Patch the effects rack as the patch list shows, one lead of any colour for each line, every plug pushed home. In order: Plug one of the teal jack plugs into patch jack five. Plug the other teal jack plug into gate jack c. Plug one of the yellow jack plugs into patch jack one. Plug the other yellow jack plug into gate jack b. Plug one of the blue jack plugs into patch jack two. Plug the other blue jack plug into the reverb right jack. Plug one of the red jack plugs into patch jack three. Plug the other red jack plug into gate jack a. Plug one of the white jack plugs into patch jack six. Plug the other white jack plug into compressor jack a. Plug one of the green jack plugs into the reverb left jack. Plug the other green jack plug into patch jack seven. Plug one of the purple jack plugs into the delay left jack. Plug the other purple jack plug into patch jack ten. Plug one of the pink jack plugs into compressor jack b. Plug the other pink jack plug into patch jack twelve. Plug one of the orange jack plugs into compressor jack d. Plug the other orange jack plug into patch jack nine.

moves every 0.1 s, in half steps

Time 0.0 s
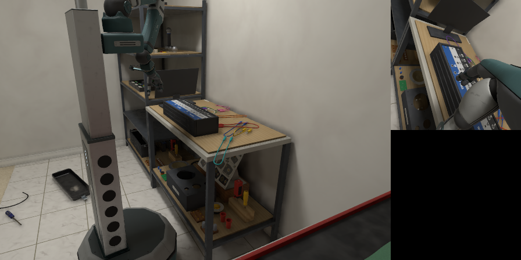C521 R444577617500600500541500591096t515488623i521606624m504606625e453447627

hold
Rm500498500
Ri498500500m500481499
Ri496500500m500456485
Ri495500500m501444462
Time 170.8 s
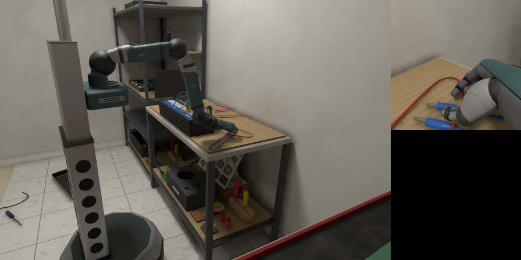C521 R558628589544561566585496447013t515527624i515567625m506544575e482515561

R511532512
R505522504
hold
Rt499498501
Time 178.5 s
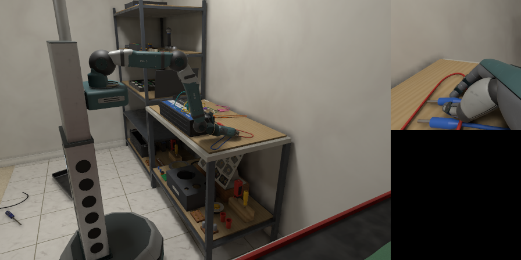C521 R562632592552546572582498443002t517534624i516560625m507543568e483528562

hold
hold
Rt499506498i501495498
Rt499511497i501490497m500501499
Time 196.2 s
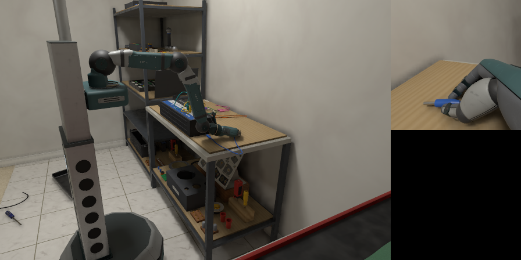C521 R565632592552545572582498442004t517531625i516555625m506545564e483530562

Rm500499504
hold
Rm500500503
hold
hold
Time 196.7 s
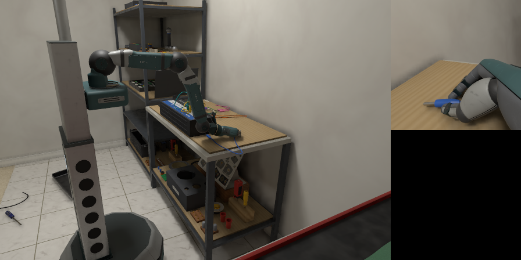C521 R565632592552545572582498442004t518531625i516556626m506544568e483530562

Rt497509497i501494498
Rt498514496i502490496m500500499
Rt498517495i502487495m500500497
hold
Rm500500497
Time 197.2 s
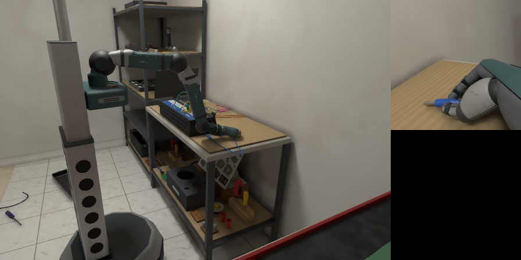C521 R565632592552545572582498442003t518532625i517555625m506544566e483530562

Rm500500497
Rt498515495
Rt499507498i501494498m500501500
Rt500499500i500501500m500500502
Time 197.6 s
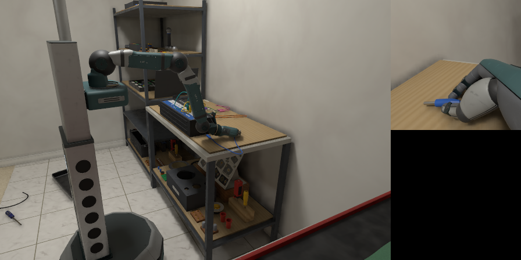C521 R565632592552545572582498442003t518532625i517555625m506544564e483530562

Rt500498500i500503500
Rt500496500i500504500
Ri499504500
hold
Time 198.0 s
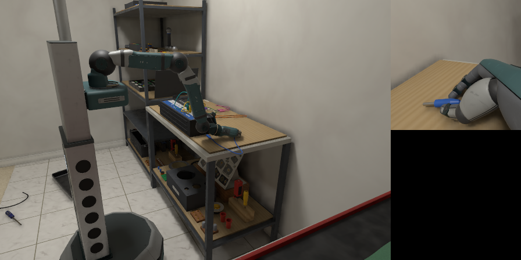C521 R565633592552545572582498442007t519529625i517557625m506544566e483530562

Rt499498500i499504501
Rt499498500i499505501
hold
Rt498498500i498506501
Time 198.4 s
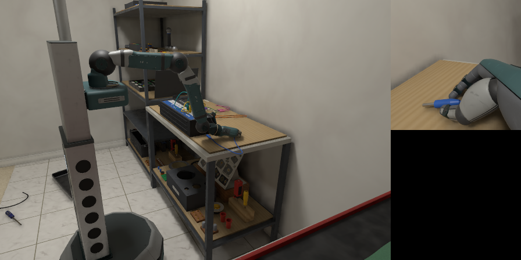C521 R565633592552545572582498442008t519528624i517557624m506544566e483530562

hold
Ri498507502
hold
Rt498497500i498512502m500499501
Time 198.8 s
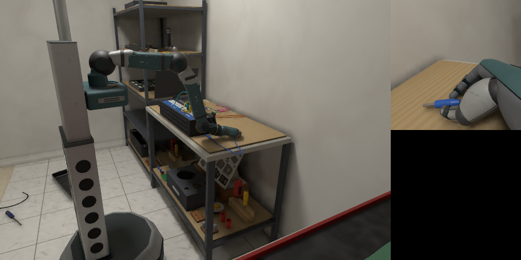C521 R565632592552545572582498442009t518527624i516558624m507544566e483530562

R497502503t497497500i498513501m500499505
R495498509t496497500i497514501m500499507
R495496509500498500500t495498500i497513501m500500507
Rt498502500i500501500m500500505
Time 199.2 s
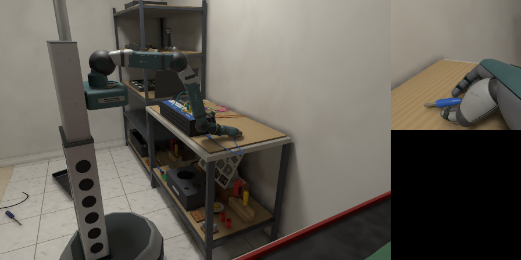C521 R564632593552545573582498443016t515526624i514570625m507543572e483529562

R499500502t500508498i502489498m500500501
Rt501513497i503482496m500500497
Rt501514496i502484496
Rt501509498m500500497
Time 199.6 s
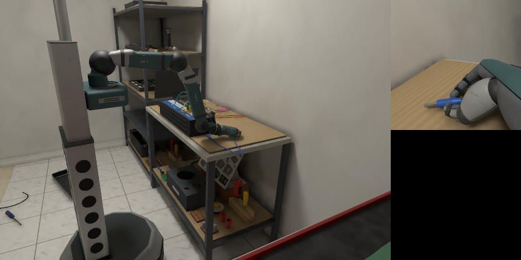C521 R564632593552545573582498443002t516534622i516559623m507543571e483529563

Rt500503500i500497500m500500497
R500502500t500500501i500500501m500500497
R500506500t500501500i500499500m500500497
R500508500t500502500i500497500m500500497
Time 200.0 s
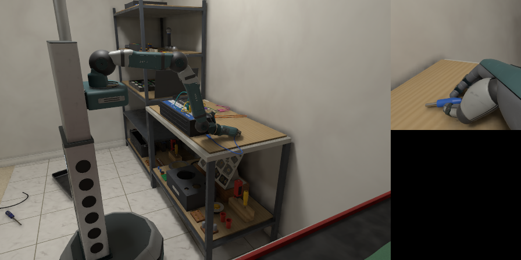C521 R564632593552545573582498443003t516534623i516560624m507543568e483529563

Rt500505499i501495499m500500497
Rt499506498i501493498m500500497
Rt499508498i501491497
Rt499509498i501490497m500501498
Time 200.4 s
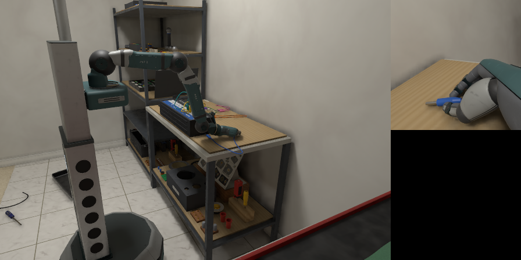C521 R564632594552545573582498443002t517535623i516559625m507544565e483530563

Rt500510497i502489496
Rt500511496i502488496
Rt499509497i501490497
Rt498502499i500497499m500499504
Rt498496501i499504501
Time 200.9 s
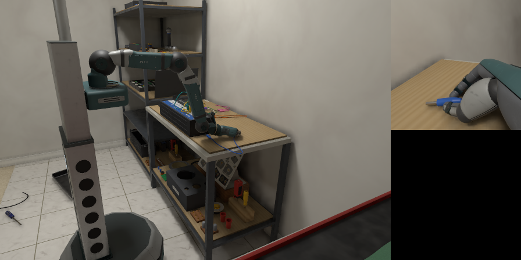C521 R564632594552545573582498443002t517535623i516559625m507545564e483530563

Rt498494501i499506501m499499509
Rt498494501i499506501m499500508
Rt497493501i499506501m499501507
Ri499506501m500501505
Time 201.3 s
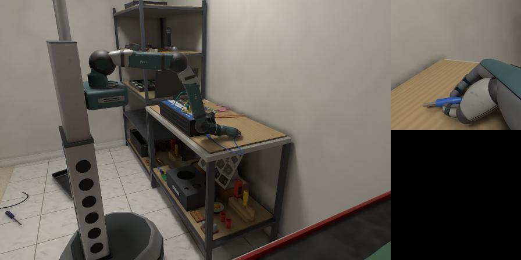C521 R564632594552545573582498443005t517532624i516561625m506543573e483530563

Rt497493501i499507501m500501504
hold
Rt496493501
hold
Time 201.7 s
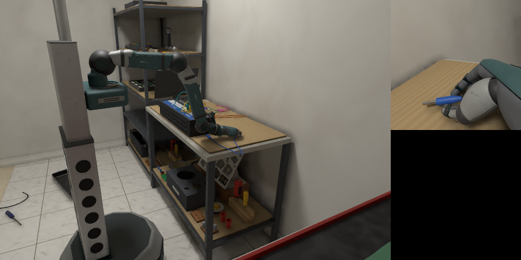C521 R564632593552545573582498443009t517530624i516565625m506544576e483530563

Rt495494501i498504500
Rt495494501m499500500
Rm500500499
Rt498501500i500498500m500500498
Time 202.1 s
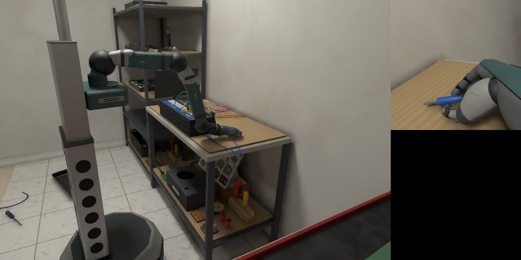C521 R564632593552545573582498443011t516530624i515566625m506544576e483530563

R504506501t499508498i501491498m500500497
R508508502499500502500t500513496i502486496m500500497
R508508502t500513496m500500497
Ri502490497m500500497
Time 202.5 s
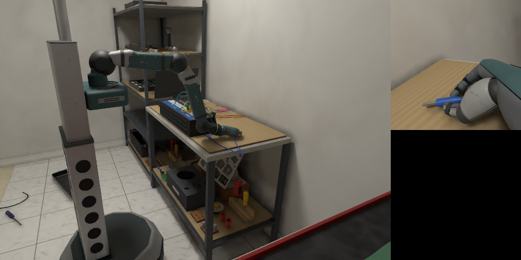C521 R565632594552545573582498443002t517535623i516560624m506544572e483530563

Rm500500497
Rm500500497
R502504501t499509497m500500497
hold
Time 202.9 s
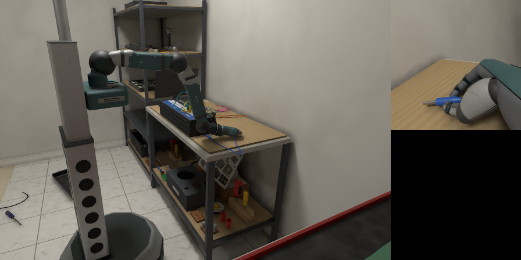C521 R565633594552545573582498443002t518535623i517559624m506544569e483530563

Rm500500498
Rt498506499i500495499m500500499
Rt498499500i499501500m500499503
Rt498494501i499506501m500499505
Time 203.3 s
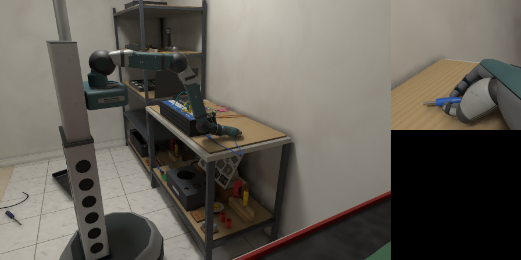C521 R565633594552545573582498443003t517534623i516559624m506544568e483530563

Rt498493501i499507501m500501504
Rt497492501i499508502m500500503
Ri499507502m500500504
Rt496493502i498507502m500500504
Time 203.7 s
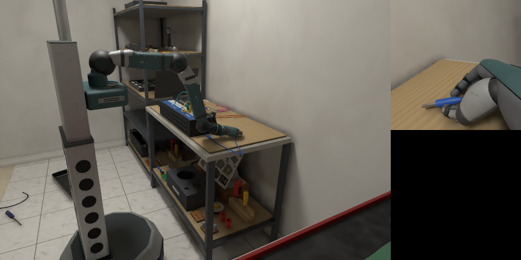C521 R566632594552545573582498443009t517530624i516564625m506543574e483530563

R499504502496498501500t496493501i498507501m500500504
R501500503487494502500t496493501i498507501
R501496504478492503500t495493501
R501492504472488503500
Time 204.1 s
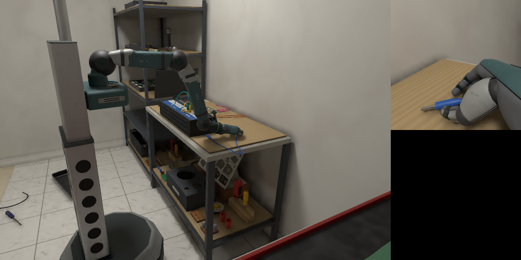C521 R566632594548553570584493447015t517527624i514570626m506543577e483528563

R498490506473488504500i501498500m500500499
R499494504484492503500t495495500i501496499m500500498
hold
Rt496497500
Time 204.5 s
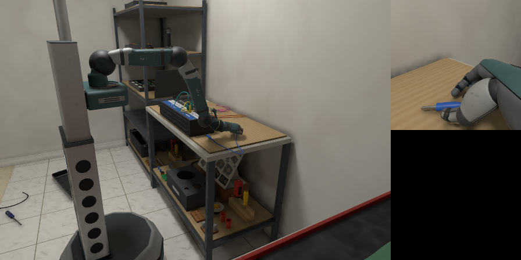C521 R566631594545560566587489451016t515525625i515567625m506544575e483524563

R500502500500500500500t497498500m500500499
Rt499500500
R500508500t500506499i500496499m500500499
R500510500t501510498i501492498m500500497
